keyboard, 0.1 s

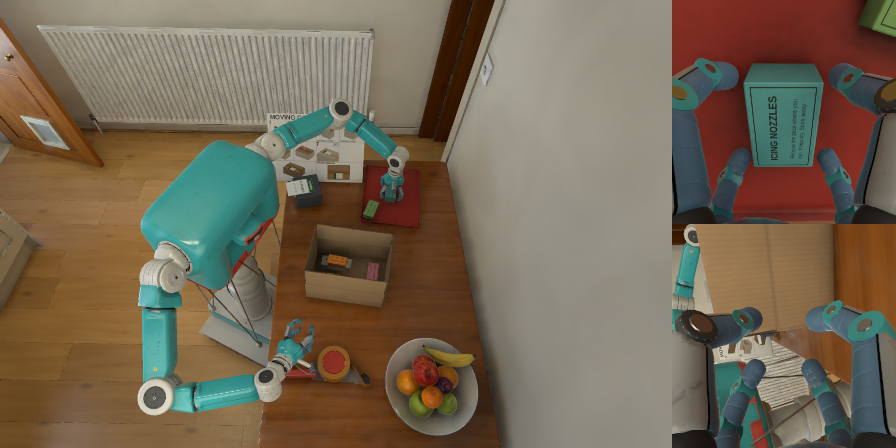R -86 1219 411, 42 34 84, -74 67 9, 44, tips 0 -29 124, 29 0 123, 0 28 123, -29 0 124. L 256 1345 1073, -1 100 -1, -78 -1 -62, 81, tips 0 47 123, 48 0 123, 0 -47 123, -47 0 123. Base. Camera 2129, 1 83 56, 100 -1 0

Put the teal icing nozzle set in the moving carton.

R> x1 L> f3 x19 thumb 0 2 0 index 2 0 0 middle 0 -2 0 ring -2 0 0
